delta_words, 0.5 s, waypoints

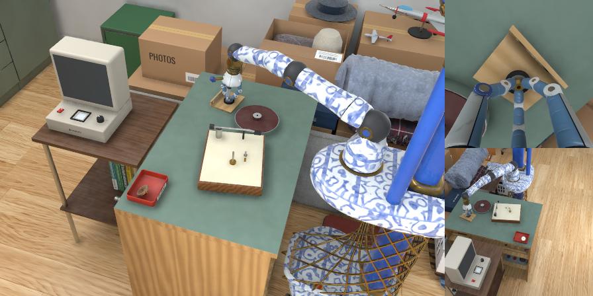R 70 1198 1625, -7 99 8, 27 -6 96, 12, tips 0 -14 147, 12 7 147, -12 7 147. Base. Camera 2070, 2 68 73, 100 -3 0

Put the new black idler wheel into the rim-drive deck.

R right 3 up 41 near 3 close 12t500508496i489494493m511494494 B500500500
